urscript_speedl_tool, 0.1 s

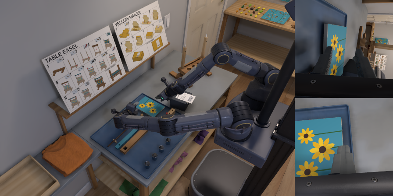R 69 1090 1164, -53 75 41, 61 0 79, 0. L -69 1083 1070, 37 36 86, 23 -93 29, 40. Base. Camera 1159, 0 69 73, 100 0 0

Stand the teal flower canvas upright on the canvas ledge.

speedl(in_tool([-0.025, 0.002, 0.024, 0.00, 0.00, 0.00]), a=5) # right
rq_move(255) # right
speedl(in_tool([0.000, 0.000, 0.000, 0.00, 0.00, 0.00]), a=5) # left
rq_move(162) # left
set_base([0.000, 0.000, 0.00])
